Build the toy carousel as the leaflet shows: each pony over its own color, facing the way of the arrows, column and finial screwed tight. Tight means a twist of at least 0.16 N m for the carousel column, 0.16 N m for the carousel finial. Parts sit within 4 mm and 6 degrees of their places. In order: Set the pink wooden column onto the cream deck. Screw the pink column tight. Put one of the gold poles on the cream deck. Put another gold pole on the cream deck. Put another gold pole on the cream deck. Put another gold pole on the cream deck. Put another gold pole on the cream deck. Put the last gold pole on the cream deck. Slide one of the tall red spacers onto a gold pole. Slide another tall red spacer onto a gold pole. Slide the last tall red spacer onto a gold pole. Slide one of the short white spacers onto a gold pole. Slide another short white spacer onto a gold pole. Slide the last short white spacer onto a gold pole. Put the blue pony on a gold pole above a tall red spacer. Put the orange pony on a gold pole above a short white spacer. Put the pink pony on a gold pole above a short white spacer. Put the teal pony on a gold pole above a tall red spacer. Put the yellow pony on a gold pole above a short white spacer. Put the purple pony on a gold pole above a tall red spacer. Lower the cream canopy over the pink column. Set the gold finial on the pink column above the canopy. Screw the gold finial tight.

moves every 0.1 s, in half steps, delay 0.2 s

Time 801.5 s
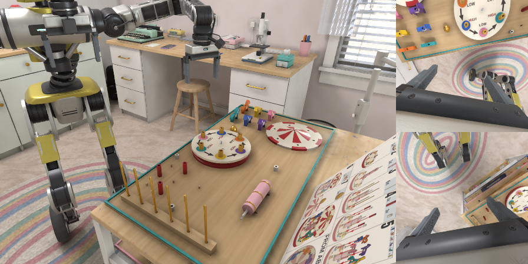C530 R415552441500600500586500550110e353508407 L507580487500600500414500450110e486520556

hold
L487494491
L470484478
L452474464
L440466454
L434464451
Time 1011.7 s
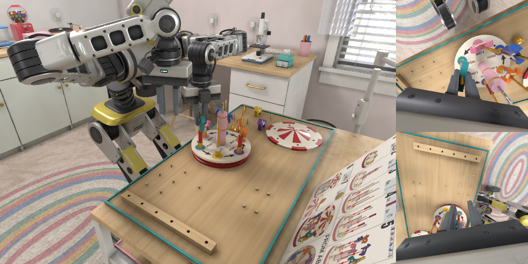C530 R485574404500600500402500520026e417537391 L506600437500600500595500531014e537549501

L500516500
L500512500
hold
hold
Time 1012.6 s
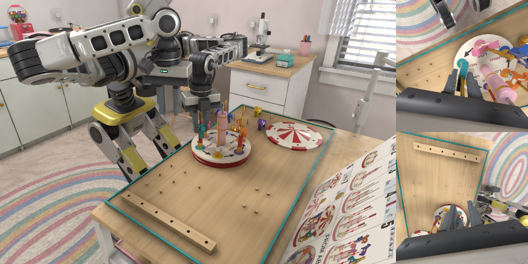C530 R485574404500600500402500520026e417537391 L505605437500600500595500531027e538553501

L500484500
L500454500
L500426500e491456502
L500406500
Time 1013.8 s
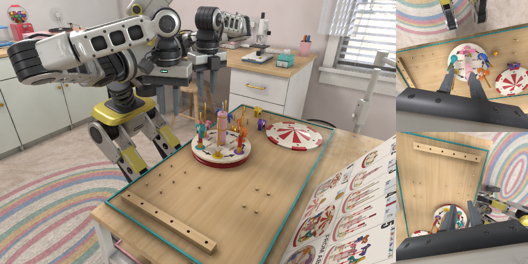C530 R485574404500600500402500520026e417538391 L511578448500600500584500555034e541538510

L525524550502464500500
L525522550500464500500
L527524552500464500500e526504554
L527524552502464500500
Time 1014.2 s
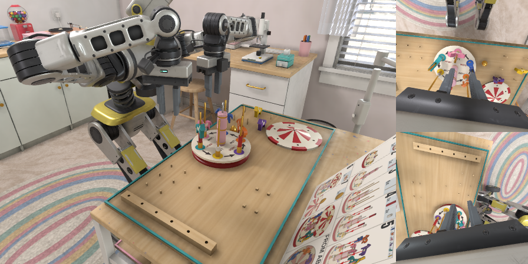C530 R485574404500600500402500520026e417538391 L516583459500600500565500576034e548540520

L527522550502464500500
L525522550500464500500
L527524550500464500500
L529524548500464500500
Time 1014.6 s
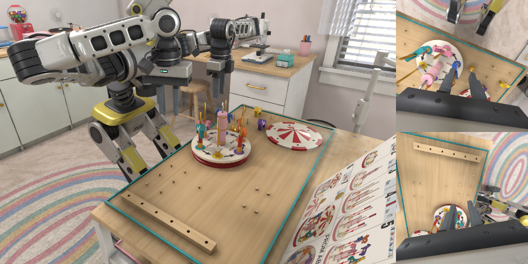C530 R485574404500600500402500520026e417537391 L522588470500600500542500591034e554542532

L532522545500464500500
L534522543502464500500e508506554
L537524540502464500500
L540522536500464500500
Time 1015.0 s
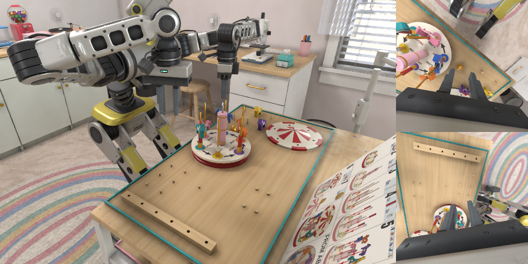C530 R485574404500600500402500520026e417537391 L529593480500600499515501599034e557545545

L544522535500464500500
L546522535500464500500
L546524533500462500500
L545524533502464500500
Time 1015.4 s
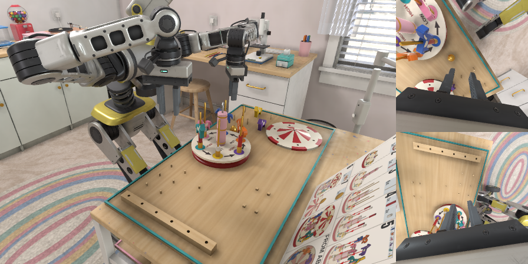C530 R485574404500600500402500520026e417537391 L538598488500600500488500599034e558547556

L545522533502464498500
L546522533500464498500
L546524533500464500500
L545524533500464500500e492508541
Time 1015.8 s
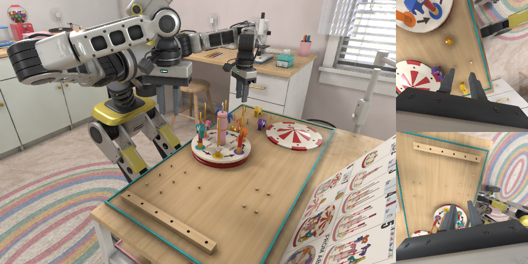C530 R485574404500600500402500520026e417537391 L548603496500600500461500592034e558551566

L545522533500464500500e491506537
L546522533500464500500e491512535
L545524533500464500500e492514533
L543522533500466498500e491506527
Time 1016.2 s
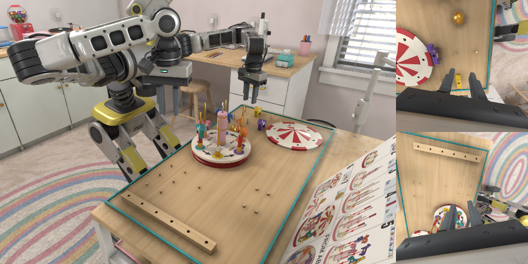C530 R485574404500600500402500520026e417537391 L558608503500600500437500578034e556554575

L535518527500472498500e492504521
L525512519500480500500e496510511
L514506511500488500500e497504507
Re498496502
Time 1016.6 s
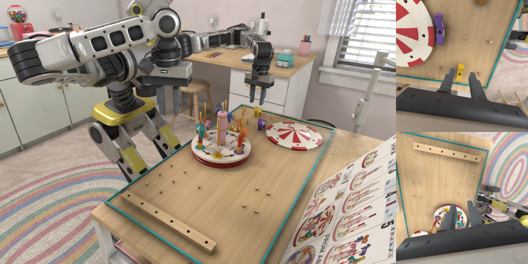C530 R485574404500600500402500521026e417538391 L566613510500600500421500561034e554556581

hold
L500498500
hold
hold
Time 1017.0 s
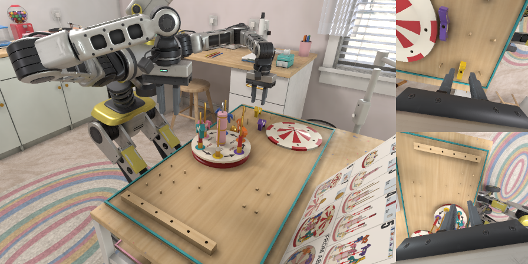C530 R485574404500600500402500520026e417537391 L567613511500600500418500558034e553555582

hold
L500522500
L502542500
L502544502
L500532502
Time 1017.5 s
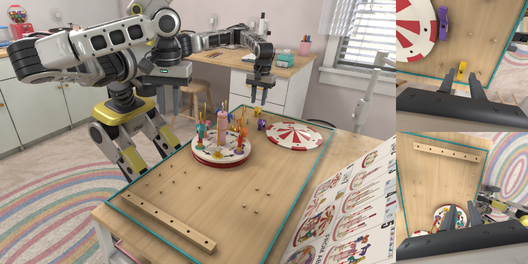C530 R485574404500600500402500520026e417537391 L567615511500600500419500558034e554556581

L500516500
L500504500
hold
L500500500500500500475
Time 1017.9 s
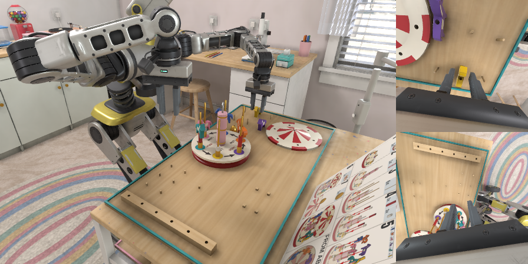C530 R485574404500600500402500520026e417537391 L567622511500600500419500558034e554559581

hold
hold
hold
hold
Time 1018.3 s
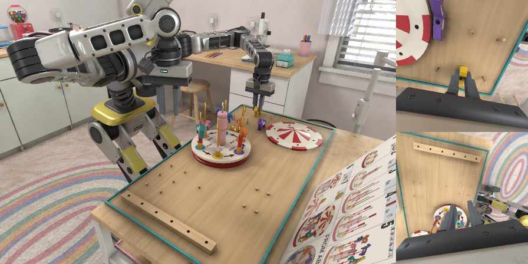C530 R485574404500600500402500520026e417537391 L567622511500600500419500558013e554559581

L500500500500500500495
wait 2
L498478498500498500500
L496456491500494500500
L485452473500482500500
L476458457500470500500
L471460448500464500500
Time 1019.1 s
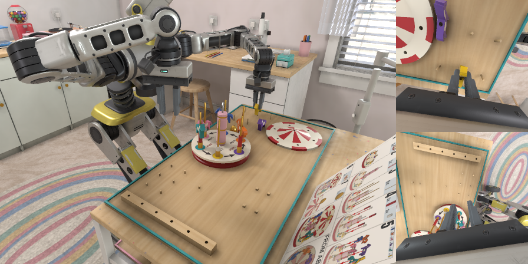C530 R485574404500600500402500520026e417537391 L567617510500600500417500556013e554557581

L472460446500464500500
L470460445500464502500
L470462445500464502500
L470462445500462500500
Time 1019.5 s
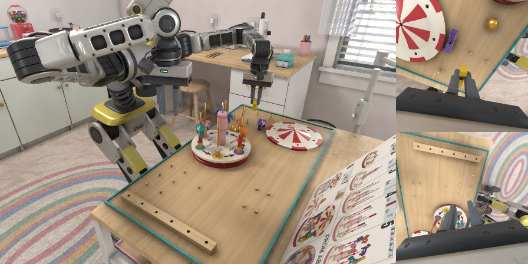C530 R485574404500600500402500520026e417537391 L561608500500600500406500534013e557553571

L472462446500462500500
L472462446500464500500e499470445
L470462445500464500500e495468442
L470460445498462500500e493470444
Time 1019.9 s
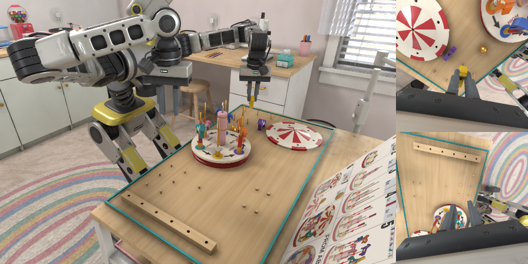C530 R485574404500600500402500520026e417537391 L555600487500600500400500506013e558549559

L472460446498462500500
L472462446500464500500
L470462445500464500500
L470462445500464500500
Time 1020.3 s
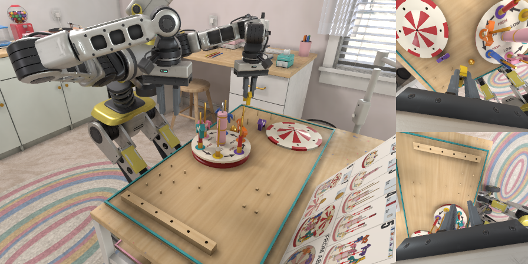C530 R485574404500600500402500520026e417537391 L549591475500600500402500478013e557542547

L472460446498464500500
L472462446498462500500
L470462445500462500500e468470445
L470462445500464500500e464470444
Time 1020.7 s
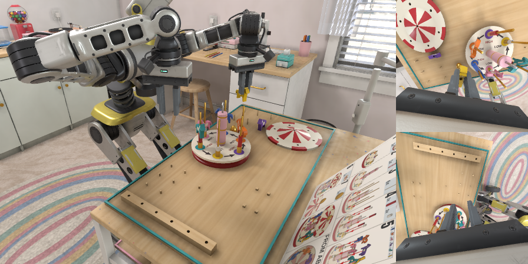C530 R485574404500600500402500520026e417537391 L542582463500600500412500452013e553537534

L472460446500464500500e462474446
L472460446498464500500e459478447
L470462445498464500500e455480447
L470462445500464500500e451484446
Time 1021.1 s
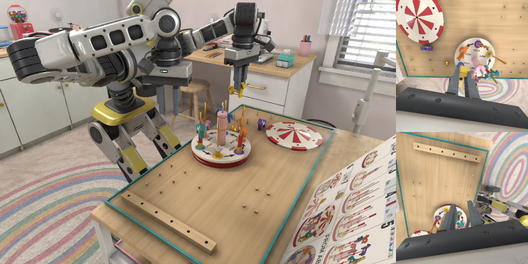C530 R485574404500600500402500520026e417537391 L536574451500600500429500430013e545531522

L470462445500464500500e446484445
L472466446500462500500e440488443
L471472448498464500500
L473498450498466500500
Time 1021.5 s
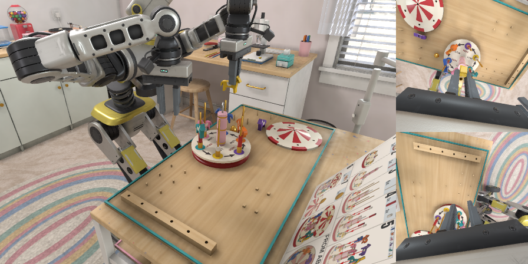C530 R485574404500600500402500520026e417537391 L530565439500600500451500413013e534527509

L478530457500470500500
L485560471500482500500
L493574484498492500500
L499560496
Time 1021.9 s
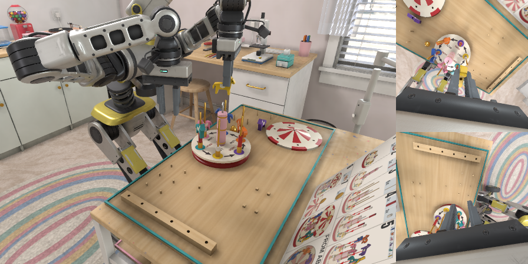C530 R485574404500600500402500520026e417537391 L524565429500600500475500403013e523528498

L500538500500498500500
L500520500
L500510500
hold
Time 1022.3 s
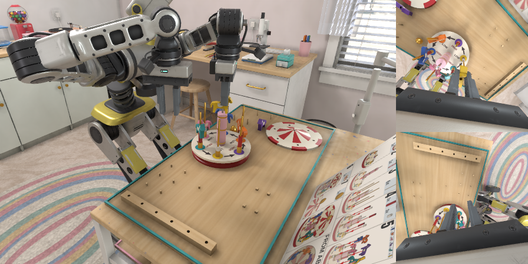C530 R485574404500600500402500520026e417537391 L523577427500600500479500402013e527534498

hold
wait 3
L499510494
L498518489e490504490
L498518489
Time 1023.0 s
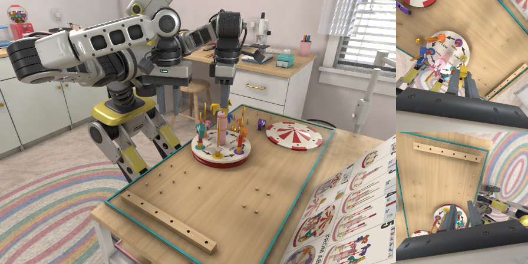C530 R485574404500600500402500520026e417537391 L523579427500600500480500402013e527534498

L498512491
L499514494
L498514498
L500518500
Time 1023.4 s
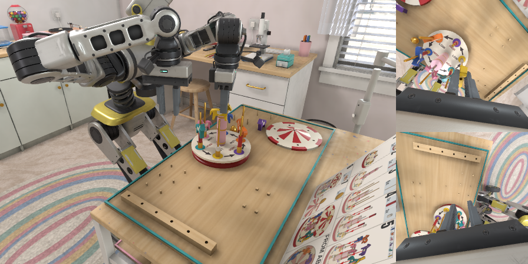C530 R485574404500600500402500521026e417537391 L522582425500600500479500402013e526535496

L500520500
L500522500
L500524500
L500532500
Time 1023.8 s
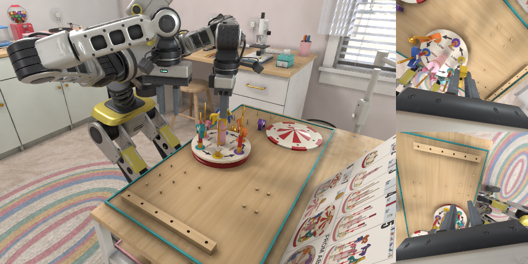C530 R485574404500600500402500520026e417537391 L522586424500600500480500402013e526537496

L500546500
L500564500
L500572500
L500560500e507520497
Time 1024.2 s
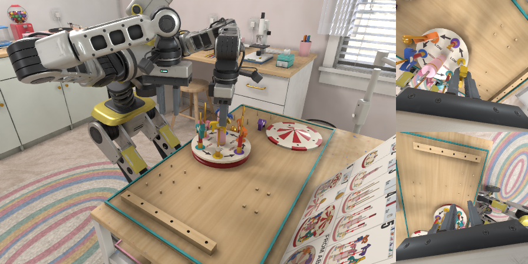C530 R485574404500600500402500520026e417537391 L522594424500600500479500402013e528541496

L500540500
L500526500
L500520500
hold
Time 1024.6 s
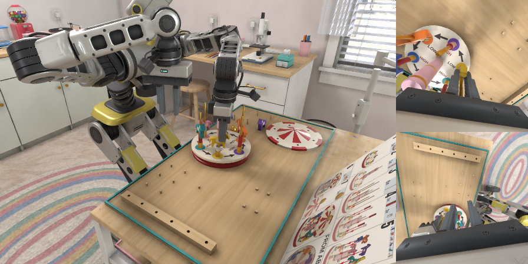C530 R485574404500600500402500520026e417537391 L522606424500600500479500402013e530546496

L500502500
hold
hold
L500502500502500500514
